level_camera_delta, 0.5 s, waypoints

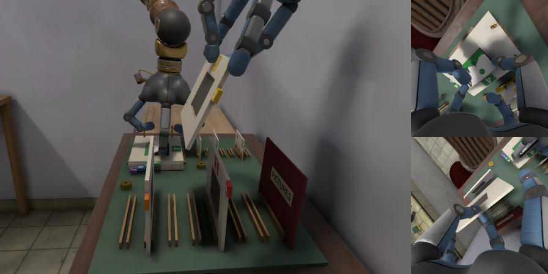R 25 34 462, -42 91 -6, 90 42 11, 0, tips 0 -10 178, 115 0 177, 0 9 178, -116 0 177. L -98 278 727, -8 100 -1, -12 0 99, 84, tips 0 51 180, 35 0 132, 0 -53 180, -34 0 132. Base. Camera 1217, 2 34 94, 100 -5 0

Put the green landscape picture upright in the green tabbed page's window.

R500500500t500521486i500500500m501470478r500500500 L501503500500500497497t500502498i500500500m500503500r500500500 B500500500
